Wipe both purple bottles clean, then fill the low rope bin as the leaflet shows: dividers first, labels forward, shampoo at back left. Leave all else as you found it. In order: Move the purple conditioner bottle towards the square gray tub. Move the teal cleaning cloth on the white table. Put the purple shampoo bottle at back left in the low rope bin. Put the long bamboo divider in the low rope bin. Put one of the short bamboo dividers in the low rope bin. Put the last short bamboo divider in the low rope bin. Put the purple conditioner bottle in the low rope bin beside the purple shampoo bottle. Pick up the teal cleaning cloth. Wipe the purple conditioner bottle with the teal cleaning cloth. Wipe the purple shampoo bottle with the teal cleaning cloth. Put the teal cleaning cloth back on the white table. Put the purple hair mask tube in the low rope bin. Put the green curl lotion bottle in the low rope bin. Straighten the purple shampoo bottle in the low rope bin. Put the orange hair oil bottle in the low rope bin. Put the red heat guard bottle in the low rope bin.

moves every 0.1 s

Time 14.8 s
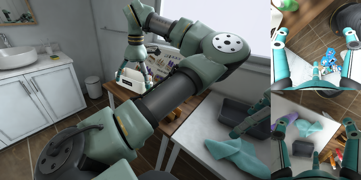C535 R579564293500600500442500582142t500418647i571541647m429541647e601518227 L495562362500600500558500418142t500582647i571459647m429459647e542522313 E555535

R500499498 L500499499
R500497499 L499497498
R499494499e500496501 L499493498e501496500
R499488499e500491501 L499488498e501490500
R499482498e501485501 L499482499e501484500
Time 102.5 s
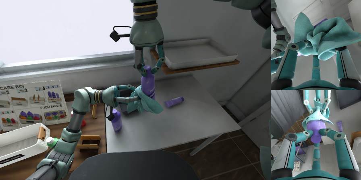C546 R505556327510599489559503581020t500483646i518506646m486511646e566505311 L499592327600492496508600499010t500514643i514493645m491496647e420632271 E497546

R500498498500493500500 L505555498e513514479
R500498498500493501500 L503518498
R500498498500493501500 L501477499
R500497498500493501500 L499447499
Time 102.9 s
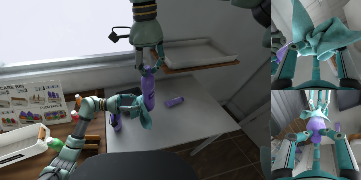C546 R505556327511599490551503586020t500483646i518506646m486511646e566504311 L500602327600492496508600499010t500514643i514493645m491496647e422634267 E497546

R500498498500492500500 L496438499
R500498498500492500500 L495437498e488477533
R500498499500493500500 L494437498e490475534
R500498499500493500500 L496436498e492472536
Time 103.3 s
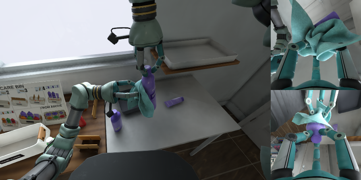C546 R505556327512599491543503590020t500483646i518506646m486512646e565504311 L498580327600493497507600499010t500514643i514493645m491496647e417627278 E497546

R500499498501493501500 L498443498e493473533
R500499498501492501500 L501479498e500490513
R500499498500492501500 L504520498e507511489
R499498498500492501500 L507549498e514525472
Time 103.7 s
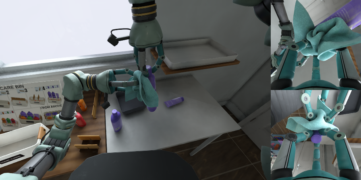C546 R506556327513599493534503594020t500483646i518506646m486512646e565503310 L497570327600493497507600499010t500514643i513493645m491496647e415622283 E497546

R499497498500493501500 L510561498e517528467
R499497498500493501500 L511563498e518525468
R500498499500493500500 L510563497e518522470
R500498499500492500500 L508562498e516518473
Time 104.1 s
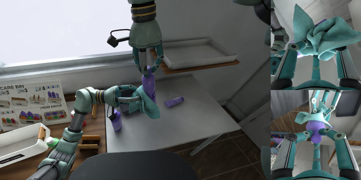C546 R506556327513599493525503597020t500483646i518506646m486512646e565503310 L501592327600492496508600499010t500514643i514493645m491496647e421632272 E497546

R500498499500492500500 L505555498e513514479
R500498498500491501500 L503518498e505504495
R500498498500490501500 L501477498e497494512
R500498498501489501500 L497446499e490484526
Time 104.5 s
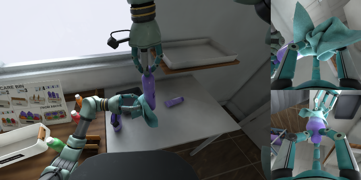C546 R505556327514599495514503599020t500483646i518506646m486512646e565502310 L502601327600492496508600499010t500514643i514493645m491496647e423634267 E497546

R500498498501490500500 L495445499e488482528
R500498498500493500500 L498479499e496493511
L504521498e507506492
R500498498500502500500 L506551498e514515478
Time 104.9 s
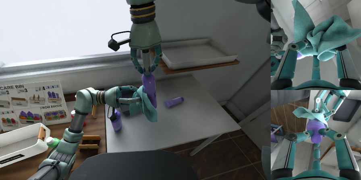C546 R506556327514599497505503600020t500483646i518506646m486512646e565502309 L501593327600493497507600499010t500514643i514493645m491496647e421632271 E497546

R500498498500507500500 L505553498
R501498498500508501500 L502518498
R500498499500506501500 L499477499
R500498499500501501500 L496447499
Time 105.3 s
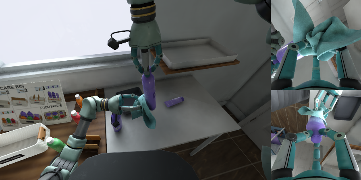C546 R506556327514599496512503599020t500483646i518506646m486512646e565502310 L502602327600492496508600499010t500514643i514493645m491496647e423634267 E497546

R500498499500497500500 L493438499e487480531
R500498498500494500500 L491436498e487477533
R500498498500493500500 L491436498e487474534
R500498498500492500500 L493436498e488471536
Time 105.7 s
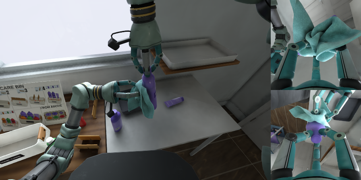C546 R506556327514599496507503600020t500483646i518506646m486512646e565502309 L499580327600493497507600499010t500514643i514493645m491496647e418627278 E497546

R500498498500492500500 L496443498e492472533
R500498498500492501500 L500479499
R500499498500492501500 L504520499
R499499498500492501500 L508550499
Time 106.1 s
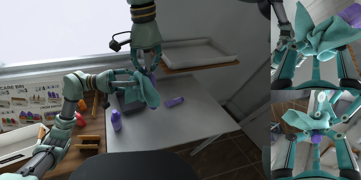C546 R506556327515599498497503600020t500483646i518507646m486511646e565501309 L498570327600493497507600499010t500514643i514493645m491496647e415622283 E497546

R499498498500492500500 L510561498e518528468
R499498497500492500500 L511563498e520526468
R500498498500493500500 L511563498e520523470
R501498498500493501500 L509562498e516518473
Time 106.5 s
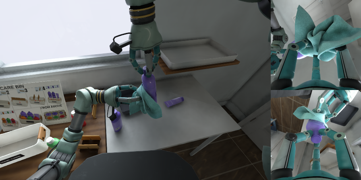C546 R506556326515599499488503599020t500483646i518506646m486511646e565501309 L501592327600492496508600499010t500514643i514493645m491496647e421632272 E497546

R501498499500493501500 L506555498e513513479
R500498498500492501500 L502519498e504504494
R500498498500492500500 L499477498e496493512
R500498498500492500500 L494447499e488485525
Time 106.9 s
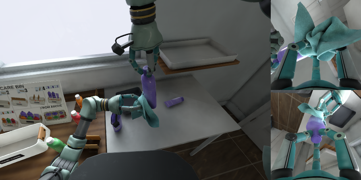C546 R505556326514599500478503598020t500483646i518506646m486511646e565501309 L502602327600492496508600499010t500514643i514493645m491496647e423635267 E497546

R500498498500493500500 L489440499e483480529
L476447500e475479525
L464458500e467479517
L451471500e461481508
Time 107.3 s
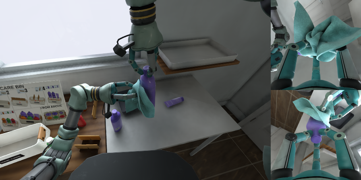C546 R505556326514599501472503596020t500483646i518506646m486511646e565500309 L494583327600493497507600499010t500514643i514493645m491496647e414628275 E497546

L448479500e461483501
L462488500e474488500
L481494499
hold
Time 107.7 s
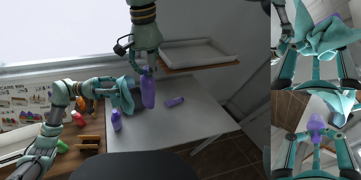C546 R506556326514599501472503596020t500483646i518506646m486512646e566500309 L480578328600493497507600499010t500514643i514493645m491496647e404623275 E497546

hold
R502498499
hold
hold
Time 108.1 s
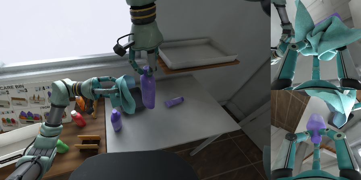C546 R506556326514599501472503596020t500483646i518506646m486512646e565500309 L480578328600492497508600499010t500514643i514493645m491496647e404623275 E497546

hold
L501499498
hold
hold
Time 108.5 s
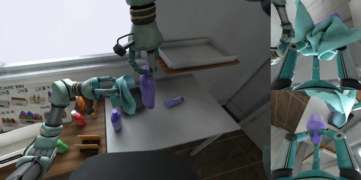C546 R506556326514599501472503596020t500483646i518506646m486512646e565500309 L480578328600492497508600499010t500514643i514493645m491496647e404623275 E497546

hold
hold
L501499499
hold
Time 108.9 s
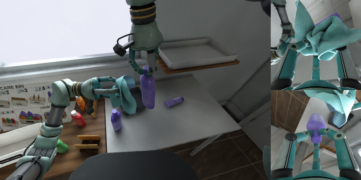C546 R506556326514599501472503596020t500483646i518506646m486512646e565500309 L480578328600492497508600499010t500514643i514493645m491496647e404623275 E497546

R502498499501510503500 L502497499
R503497499501525509500 L503494498501501501500
R504497499501538511500 L503491498
R503498499501543508500 L503490498
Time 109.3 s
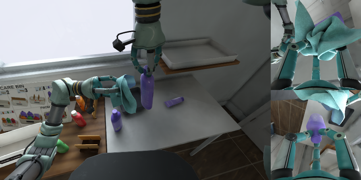C546 R506556327507600500497501600020t500483646i518506646m486512646e570503310 L481577328600493496507600500010t500514643i514493645m491496647e404622276 E497546

R502498498501545503500 L502490499
R500498498500545501500 L499490499
R499497498500545500500 L497491498
R499498498500545500500 L495491498
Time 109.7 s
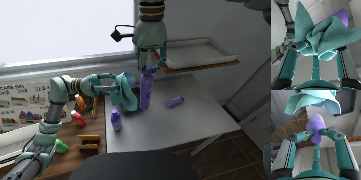C546 R506556326503600497550501587020t500483646i518506646m486512646e572506310 L481574328600493496507600500010t500514643i514493645m491496647e403621277 E497546

R500498498500546500500e501509505 L495490498
R501498499500546500500 L495490499
R501498499501545500500 L496490499
R501498499501545500500 L496490499
